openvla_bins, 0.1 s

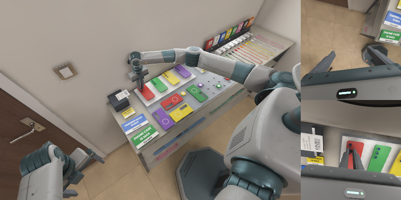R -68 -93 1045, 7 57 82, 82 -50 28, 15. L -245 302 558, 6 57 82, 58 -69 43, 128. Base. Camera 866, -6 -57 -82

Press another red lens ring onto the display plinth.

128 128 128 128 128 128 13 128 128 128 128 128 128 255 128 128 128
